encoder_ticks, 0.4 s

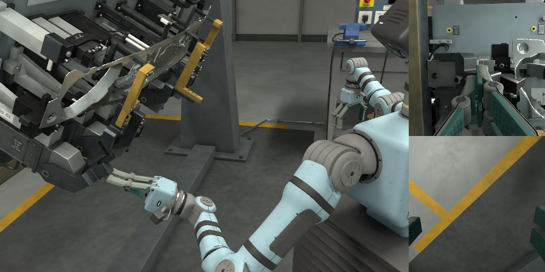R joints 68 22 46 9 -115 -16, 522 -387 751, 0 0 -100, 0 100 0, 120. L joints -9 50 110 -67 -76 10, 378 575 896, 43 78 46, -33 -33 88, 0. Torso joints 114. Camera -426 730 1373, 81 -41 -43, -47 -88 -5
2823,2293,2571,2147,737,1862,120,1948,2621,3297,1282,1187,2167,0,114

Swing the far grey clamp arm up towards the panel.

2816,2296,2584,2153,731,1863,120,1953,2647,3308,1302,1170,2161,0,115
